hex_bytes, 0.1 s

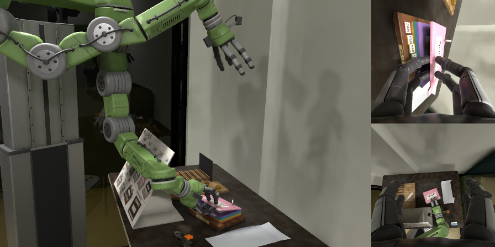R 165 15 1059, 51 83 21, 31 5 -95, 126, tips 18 -74 147, 18 74 147, -18 74 147, -18 -74 147. L 101 507 1068, 65 56 52, 44 -83 35, 7, tips 18 11 146, 18 -12 146, -18 -12 146, -18 11 146. Base. Camera 578, 0 20 98, 100 -2 0

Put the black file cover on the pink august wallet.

8008008008008008000008008008008008008008008008008008008007FD7D17B58BC802806F22800800800800800800800800800800800800800800800
